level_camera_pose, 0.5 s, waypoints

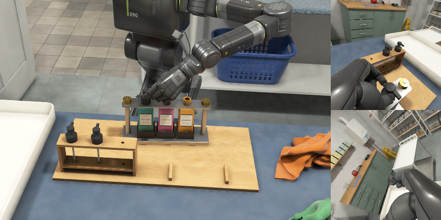R -408 396 1276, 15 18 -97, -98 17 -12, 96, tips 15 -12 123, 21 106 124, 4 106 125, -13 107 122, -28 104 102. L -35 744 1112, -66 70 26, 38 1 93, 2, tips 17 -34 124, 16 -58 124, 7 -45 62, -10 -43 56, -22 -42 51. Base. Camera 933, 2 59 81, 100 -3 0
R398599569515518403402517488096t500500500i500500500m500500500r500500500l500500500 L491686528434570526538501593002t500500500i500500500m500500500r500500500l500500500 B500500500

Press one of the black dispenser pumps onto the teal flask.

L491686528435571527538500592006t501503499i500497500
